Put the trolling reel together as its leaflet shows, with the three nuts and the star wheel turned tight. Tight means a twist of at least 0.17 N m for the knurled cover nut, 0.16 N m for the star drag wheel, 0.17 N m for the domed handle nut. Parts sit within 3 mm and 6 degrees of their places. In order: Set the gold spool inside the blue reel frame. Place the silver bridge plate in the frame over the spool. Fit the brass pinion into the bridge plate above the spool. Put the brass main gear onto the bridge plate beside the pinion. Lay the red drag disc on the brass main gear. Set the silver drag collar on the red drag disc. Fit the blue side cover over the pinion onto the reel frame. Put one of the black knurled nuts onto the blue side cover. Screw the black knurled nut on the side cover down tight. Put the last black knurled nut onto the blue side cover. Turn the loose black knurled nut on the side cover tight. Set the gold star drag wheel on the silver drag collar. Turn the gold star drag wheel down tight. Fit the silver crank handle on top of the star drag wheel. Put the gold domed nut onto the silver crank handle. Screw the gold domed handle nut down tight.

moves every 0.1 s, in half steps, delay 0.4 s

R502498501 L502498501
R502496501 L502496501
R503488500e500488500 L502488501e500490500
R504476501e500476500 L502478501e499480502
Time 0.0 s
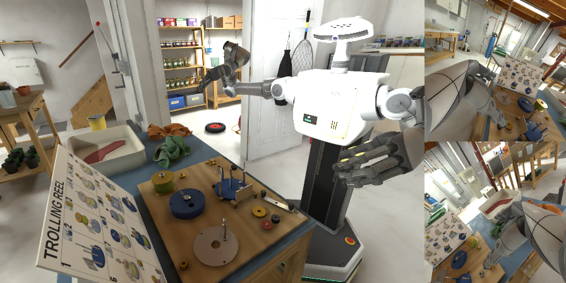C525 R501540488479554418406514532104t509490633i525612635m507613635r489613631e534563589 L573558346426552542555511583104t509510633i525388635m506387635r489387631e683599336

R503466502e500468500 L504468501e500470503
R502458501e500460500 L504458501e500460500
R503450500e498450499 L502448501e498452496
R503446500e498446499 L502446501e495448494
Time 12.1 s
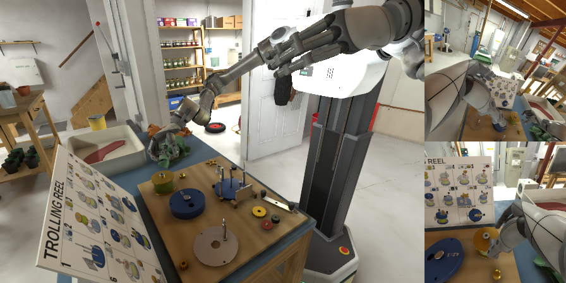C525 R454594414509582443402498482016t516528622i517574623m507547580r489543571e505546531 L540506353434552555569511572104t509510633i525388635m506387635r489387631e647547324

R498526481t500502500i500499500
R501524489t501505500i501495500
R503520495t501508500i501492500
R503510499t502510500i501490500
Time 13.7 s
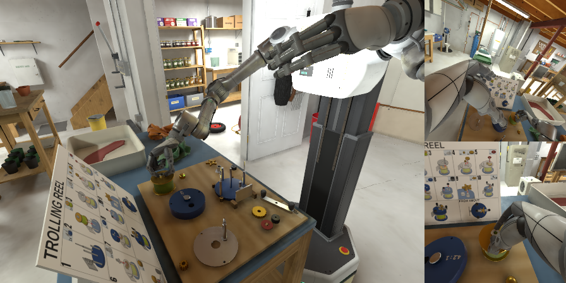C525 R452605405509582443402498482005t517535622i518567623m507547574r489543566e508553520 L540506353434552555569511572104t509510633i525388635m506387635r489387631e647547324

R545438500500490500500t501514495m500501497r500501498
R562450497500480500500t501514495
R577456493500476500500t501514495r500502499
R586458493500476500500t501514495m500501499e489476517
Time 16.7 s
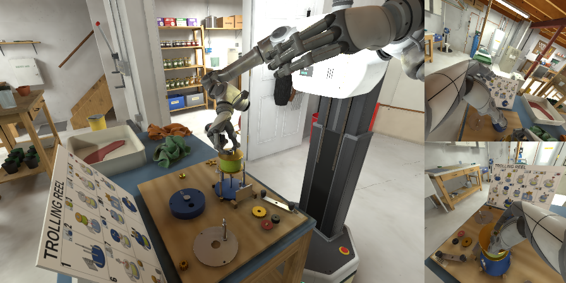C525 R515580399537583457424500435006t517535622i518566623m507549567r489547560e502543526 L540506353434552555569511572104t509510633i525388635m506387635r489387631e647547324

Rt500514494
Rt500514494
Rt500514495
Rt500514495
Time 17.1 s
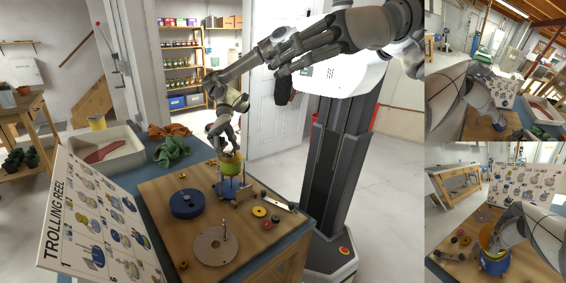C525 R515583399536583458424500435006t517535622i518567623m507549567r489547560e503544526 L540506352434552555569511572104t509510633i525388635m506387635r489387631e647547324

Rt500514495
R501500503t500514495
R501508503t500514495
R503520504t500514495
R502532505t500514495
R500542504t500514495e513522502
R501546503t500514495e513522500
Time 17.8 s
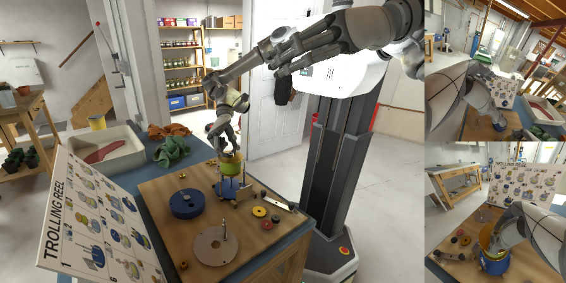C525 R515583399536583458424500435006t517535622i518567623m507549567r489547560e503544526 L540506352434552555569511572104t509510633i525388635m506387635r489387631e647547324

R503546504t500514495e518526500
R503542504t500514495e518526500
R501538503t500514495e516522499
R500526504t500514495e512516499
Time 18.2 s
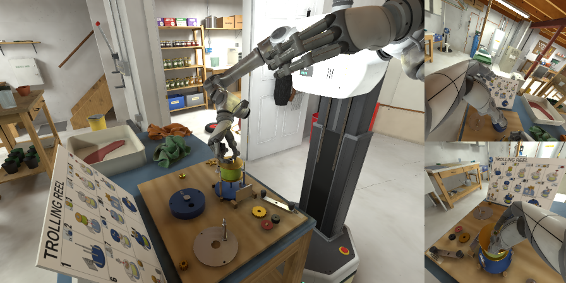C525 R516590399536583458424500435006t517535622i518567623m507549567r489547560e505548526 L540506353434552555569511572104t509510633i525388635m506387635r489387631e647547324

R500514504t500511496i502490496e505508498
R501506503t500504499i501496499e501504498
Rt500499500i500501500e501502498
hold
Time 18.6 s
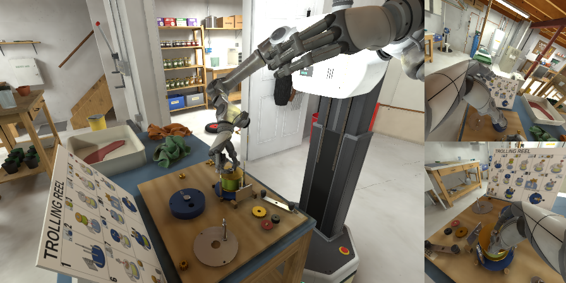C525 R516600399537583458424500434006t517535622i518567623m507549567r489547560e509554526 L540506352434552555569511572104t509510633i525388635m506387635r489387631e647547324

Rt500499500
Ri500501500
Rt500497500i500502500
Ri500503500
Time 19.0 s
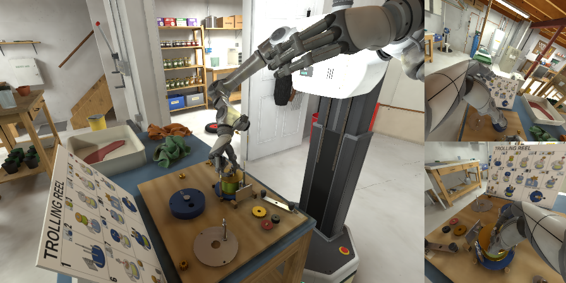C525 R516602400536583458424500435007t517535622i518568623m507549567r489547560e510555527 L540506352434552555569511572104t509510633i525388635m506387635r489387631e647547324

Ri500502500
Ri500500499
Ri500499500
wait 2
R501486503
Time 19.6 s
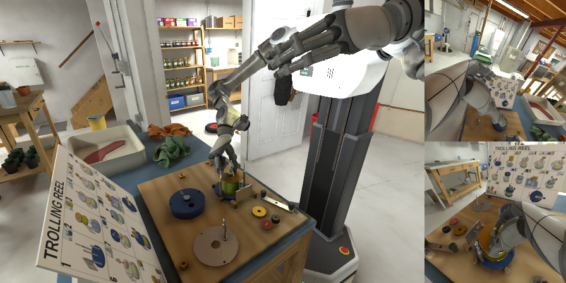C525 R516602400536583458424500435012t516531622i518570623m507549567r489547560e510555527 L540506352434552555569511572104t509510633i525388635m506387635r489387631e647547324

R501470503
R500450500m500499505r500498504e478470494
R498436495m500499506r500497507e471460486
R497444474505500504500m500500506r500497507e469462463
R494466453509500509500m500500507r500499506e473466433
R489492432514498511500m500500506r500500504e480472408
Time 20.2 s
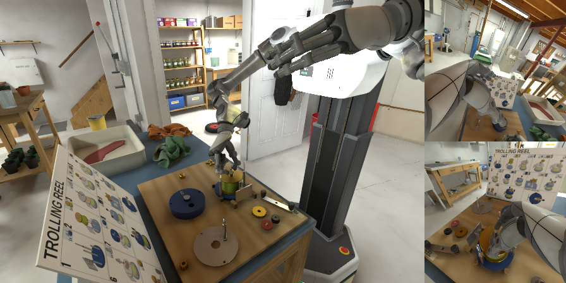C525 R516598400536583458424500435012t516531622i518570623m507549568r489547560e509554527 L540506353434552555569511572104t509510633i525388635m506387635r489387631e647547324

R486510420518498513500m500499505r500500503e490478393
R485518412517500515500m500500502e499480384
R484520410517500515500m500500501
R486520411517500515500m500500501
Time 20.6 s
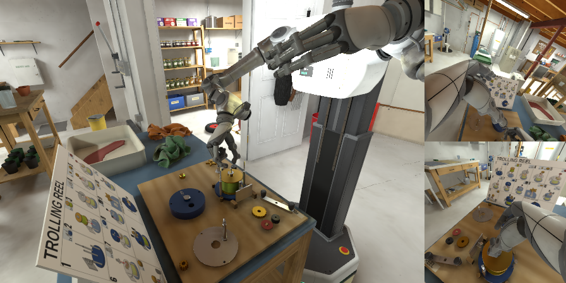C525 R514588392533586461424500435012t516531622i518570623m507548576r489543569e503546519 L540506353434552555568511572104t509510633i525388635m506387635r489387631e647547324

R486520411516498517500
R487520418516498517500
R488516429514500513500e536476399
R491512449509502509500
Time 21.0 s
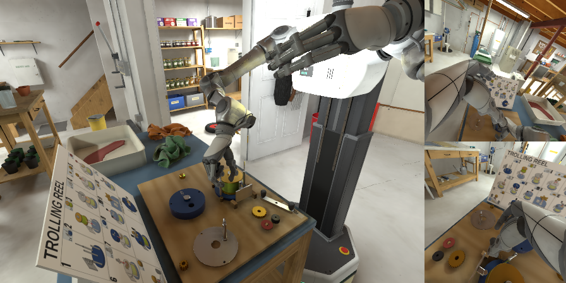C525 R510593373524594475425501434012t516531622i518570623m507547580r489543571e502541494 L540506352434552555569511572104t509510633i525388635m506387635r489387631e647547324

R493506468505502507500
R497504488
R498500499
hold
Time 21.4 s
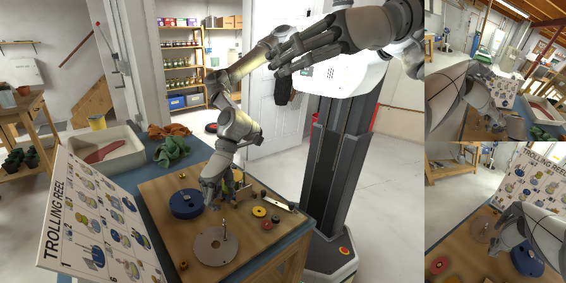C525 R506598355515598486426502433012t516531622i518570623m507547580r489543571e509536471 L540506352434552555569511572104t509510633i525388635m506387635r489387631e647546324

R501498503
hold
hold
R503510495
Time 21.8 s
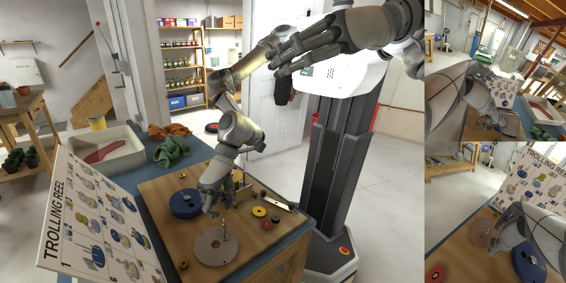C525 R505599353513598488425502434012t516531622i518570623m507547580r489543571e512535465 L540506353434552555569511572104t509510633i525388635m506387635r489387631e647546324

R503524486500498500500
R504534482
R505538485t501502500i500499500
R507536490t501505500i500496500
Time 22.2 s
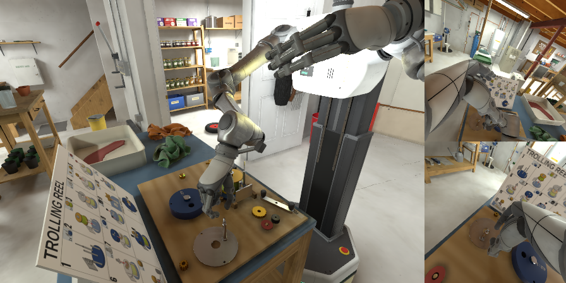C525 R505599352513598488425502434012t516531622i518570623m507547580r489543571e512535465 L540506352434552555569511572104t509510633i525388635m506387635r489387631e647546324

R506528496t501505500
R502514501t501505500i500495500
Rt501505500i501495500
Rt501505500
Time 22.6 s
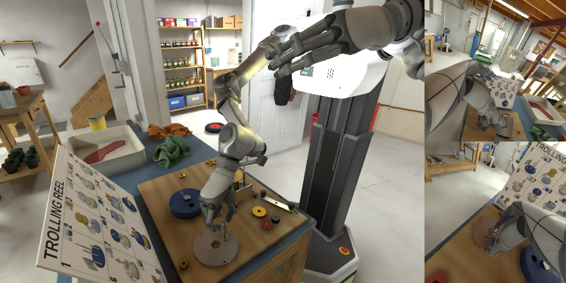C525 R506608348513598489426502433011t517532622i518570623m507547580r489543571e517539460 L540506352434552555569511572104t509510633i525388635m506387635r489387631e647546324

Rt501505500i501495500
Rt500501500i500495500
Rt500503498i500497498
Rt501510496i501491495m500500497r500501498
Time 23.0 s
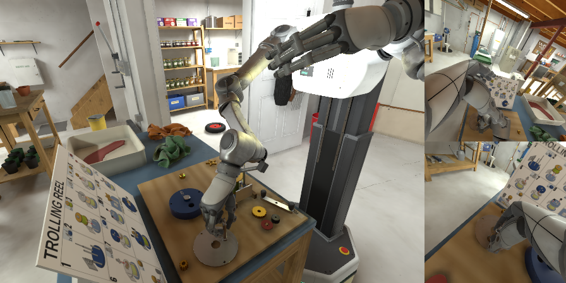C525 R507611347513598488426502433001t518538622i519564624m507547580r489543571e519541459 L540506353434552555569511572104t509510633i525388635m506387635r489387631e647546324

Rt502517493i503486492r500500497
R501494503t502518493i503485492m500500496r500500497
R501482503t502517493i503485492m500500497r500500497e494486495
R501464503t501516493i502484491m500500497r500500497
R503438504t501516493m500500497r500500497
R502418505t501516494m500500497r500500497
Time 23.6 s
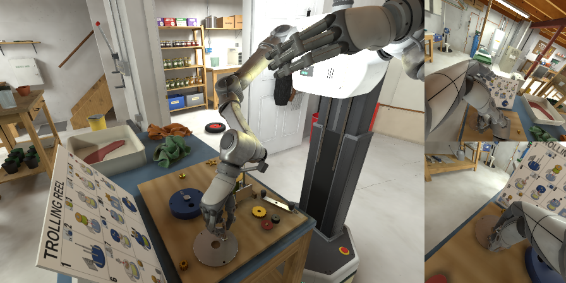C525 R507611347513598488426502433000t518541622i520561623m507547578r489544569e519541459 L540506352434552555569511572104t509510633i525388635m506387635r489387631e647546324

R501416512t502515494m500500497r500501497
R501430521500498500500t500512495i494492496m500500497r500501497e470460512
R502450523500490500500t501512495m500500497
R502472528500480500500t501512495i496489494m500500497r500501498
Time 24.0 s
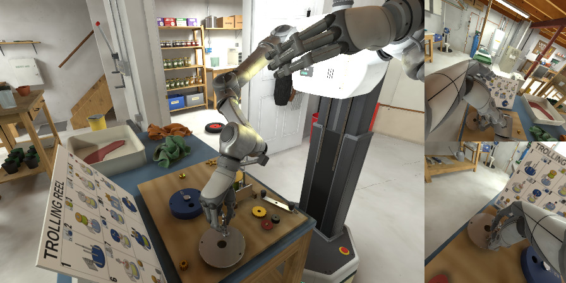C525 R507604347513598488426502433000t518543621i529559623m507547574r489544566e516537460 L540506352434552555569511572104t509510633i525388635m506387635r489387631e646546324

R503482530500472500500t501514494i502486492m500501498
R501486534501468498500t501514494m500501498r500501499
R500490522501480498500t501514494m500501499r500501499
Rt502510496i502490495m500501498r500501498
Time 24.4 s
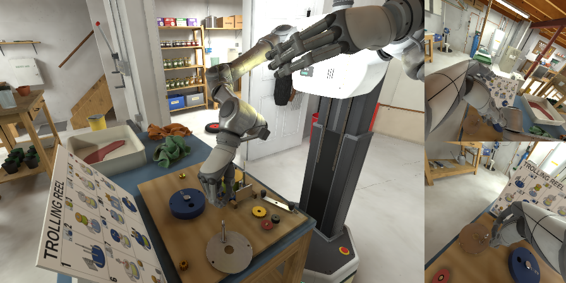C525 R507589351513598488428501431000t519547621i521557622m507547570r489545562e509529464 L540506353434552555569511572104t509510633i525388635m506387635r489387631e646547324

R504498502t501504498i501496498m500501497r500501497
Rt500498500i499501500m500501498r499501498
Ri498502500m500499502r500500502
Rm500499505r500499505
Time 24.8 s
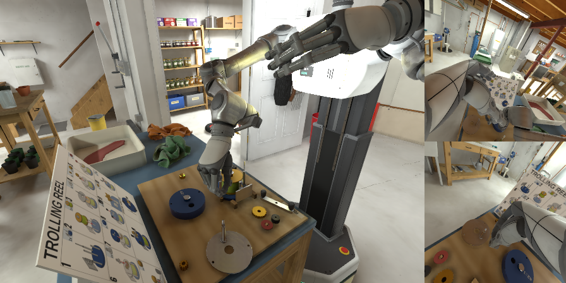C525 R507586356515598491442501419000t519547621i520557622m507548568r489546560e504526471 L540506353434552555569511572104t509510633i525388635m506387635r489387631e647547324

R499500502500496500500t500499500i500501500m500499505r500498505
R495504496500484500500t499495501i499505501m500499506r500498505
R492510489500472500500t498489501i498510501m500499508r500498507
R489512486500468500500t498487501i498511501m500499508r500498507
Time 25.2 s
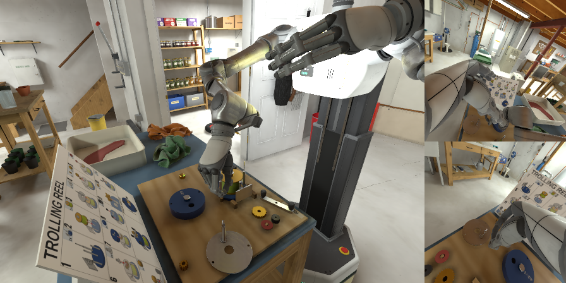C525 R507586356515598491442502418000t519544621i520558623m507549566r489547558e504526471 L540506352434552555569511572104t509510633i525388635m506387635r489387631e647547324

R486510487500466500500m500500506r500499506
R487510489500466500500
R490510488497466501500t500499500
R492510489497466501500
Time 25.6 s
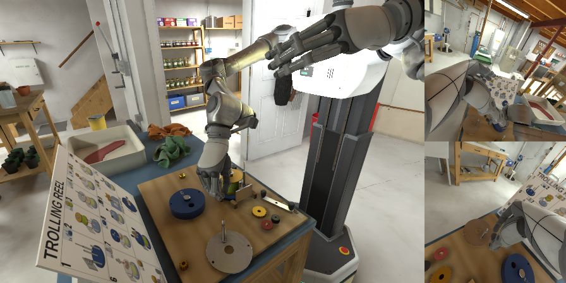C525 R506588355516598493452502412000t518540622i519564624m507547574r489544566e504524469 L540506353434552555569511572104t509510633i525388635m506387635r489387631e647546324

R493512492499470502500t500501500i500499500
R495518493500478500500
R494526495500486500500
R497528496
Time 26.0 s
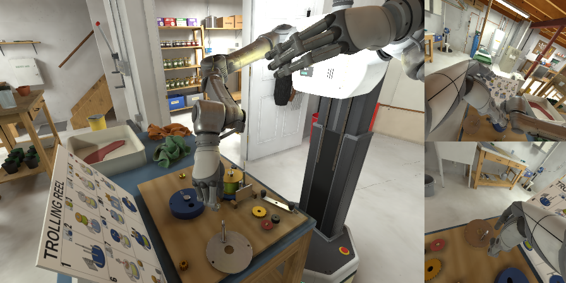C525 R503591351518598498480502402012t516530622i518571624m507547580r489543572e507520463 L540506352434552555569511572104t509510633i525388635m506387635r489387631e647546324

R498524499
R498512504
R502502505
hold
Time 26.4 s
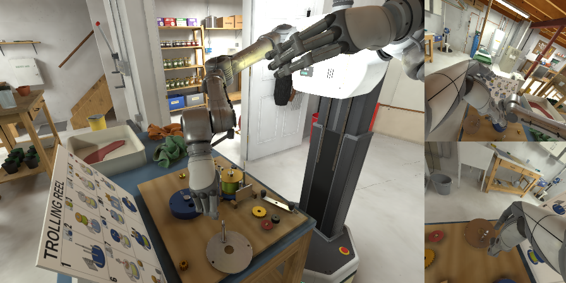C525 R502595349518598501494502400011t516531622i518570624m507547580r489543572e510522458 L540506352434552555569511572104t509510633i525388635m506387635r489387631e647546324

hold
hold
hold
hold
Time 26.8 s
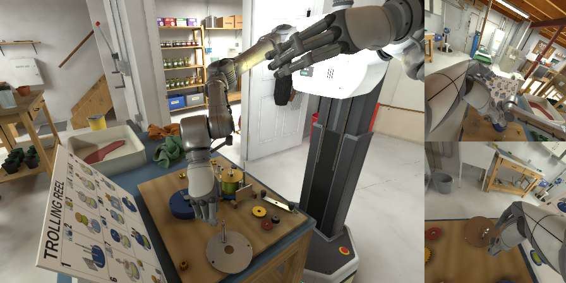C525 R501599349518598501494502400011t516531622i518570624m507547580r489543572e512525456 L540506352434552555569511572104t509510633i525388635m506387635r489387631e646546324

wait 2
R509508500e512502484
R516522494
R520534492
R520538492t500502500i500497500
R515534496t501505500i500494500
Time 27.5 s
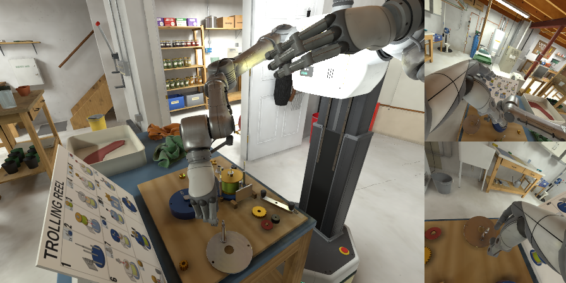C525 R501599349518598501494502400011t516531622i518570624m507547580r489543572e512525456 L540506353434552555569511572104t509510633i525388635m506387635r489387631e647546324

R511528501t501505500
R505514504t501505500i501494500
Rt501505500i501494500
Rt501505500i501494500
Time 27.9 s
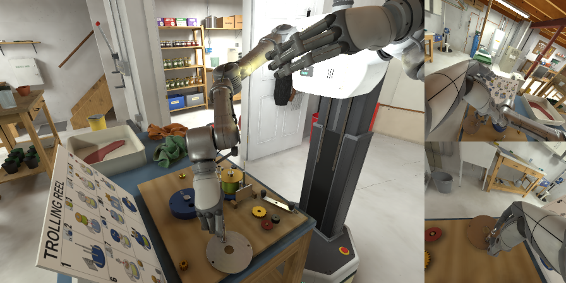C525 R505607346518598501494502400010t517532622i518569624m507547580r489543572e517528452 L540506352434552555569511572104t509510633i525388635m506387635r489387631e647546324

Rt501505500i500499499
Rt500504499i500495498
Rt501510496i502489494m500500498r500500497
Rt501515493i503482490m500500496
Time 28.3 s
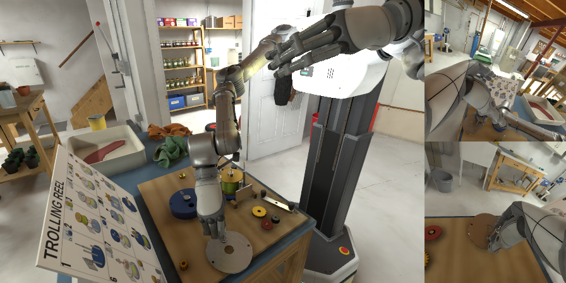C525 R506610346518598501494502400000t518538622i519562625m507547580r489543572e520531451 L540506353434552555569511572104t509510633i525388635m506387635r489387631e646546324

Rt502517492i504482489r500500497
Rt502518493i502482490m500500497r500500497
R505490504t502517493m500500497r500500497
R503484504t502518493i503484491m500500497r500500497
R502482505t502518493m500500497r500501497
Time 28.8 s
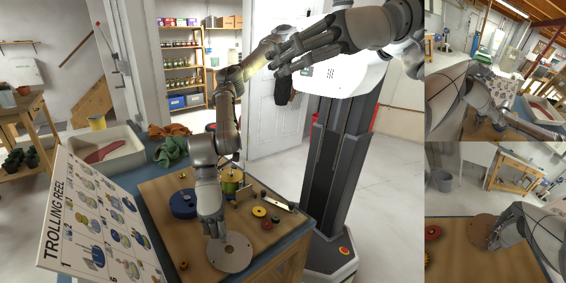C525 R505611346518598501494502400000t518540622i523560624m507547577r489543569e520531451 L540506352434552555569511572104t509510633i525388635m506387635r489387631e647546324

R502484505t502518492m500500497r500501497
R503486504t502518492m500500497r500501497
Rt502518492m500500497r500501497
Rt502518492m500501497
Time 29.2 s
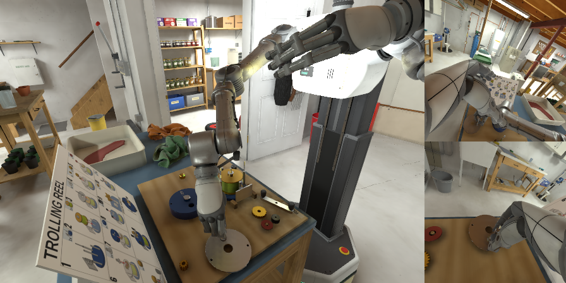C525 R506609346518598501494502400000t518540622i519560624m507547573r489543565e519530451 L540506352434552555569511572104t509510633i525388635m506387635r489387631e647546324

R502496505t502518492r500501498
Rt502518492r500502499
Rt502518492
R502494505t502518492
